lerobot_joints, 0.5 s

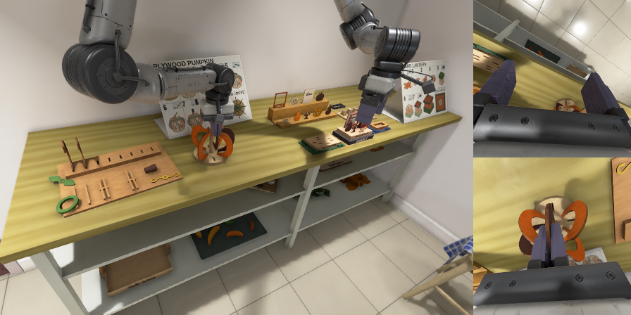R joints 12 31 -101 115 7 -82 -57, 62 -89 144, 0 -1 -100, -41 -91 1, 4. L joints 26 34 -53 109 40 -93 -119, 413 165 280, 5 -4 -100, 12 -99 4, 94. Torso joints 664. Base. Camera 612 -541 555, -57 58 -59, 67 74 7
{"right_j1.pos": 12.5, "right_j2.pos": 31.4, "right_j3.pos": -101.0, "right_j4.pos": 115.0, "right_j5.pos": 6.9, "right_j6.pos": -82.4, "right_j7.pos": -57.3, "right_grip.pos": 4, "left_j1.pos": 25.8, "left_j2.pos": 34.0, "left_j3.pos": -52.7, "left_j4.pos": 109.2, "left_j5.pos": 40.0, "left_j6.pos": -93.4, "left_j7.pos": -119.0, "left_grip.pos": 100, "t1.pos": 664.0, "forward.pos": 0.0, "left.pos": 0.0, "turn_left.pos": 0.0}

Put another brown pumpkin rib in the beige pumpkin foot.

{"right_j1.pos": 11.2, "right_j2.pos": 29.6, "right_j3.pos": -101.1, "right_j4.pos": 106.8, "right_j5.pos": 6.0, "right_j6.pos": -75.9, "right_j7.pos": -57.3, "right_grip.pos": 0, "left_j1.pos": 25.7, "left_j2.pos": 34.1, "left_j3.pos": -52.6, "left_j4.pos": 109.2, "left_j5.pos": 40.0, "left_j6.pos": -93.3, "left_j7.pos": -119.1, "left_grip.pos": 100, "t1.pos": 664.1, "forward.pos": 0.0, "left.pos": 0.0, "turn_left.pos": 0.0}
